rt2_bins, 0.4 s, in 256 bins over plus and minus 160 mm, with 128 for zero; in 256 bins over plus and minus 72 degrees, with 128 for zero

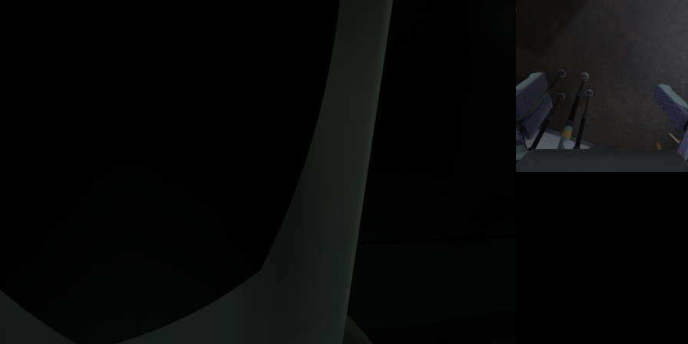R 526 -309 268, 0 0 -100, 0 -100 0, 120. Base. Camera 126 0 521, 91 -26 -32, -25 -97 7

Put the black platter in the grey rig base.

0 128 128 128 128 128 128 0 154 70 134
